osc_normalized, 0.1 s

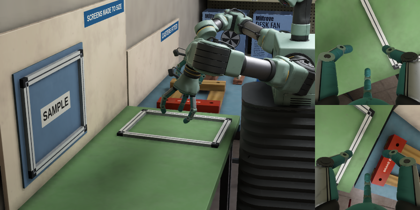R 455 -244 991, 33 -2 -94, -14 -99 -3, 80, tips 0 -48 147, 42 24 147, -41 24 146. L 443 159 992, 32 -5 -95, -15 -99 0, 80, tips 0 48 147, 42 -24 146, -42 -24 147. Base. Camera 241 1811 1581, 15 -93 -32, -99 -16 0

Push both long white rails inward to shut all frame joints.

done
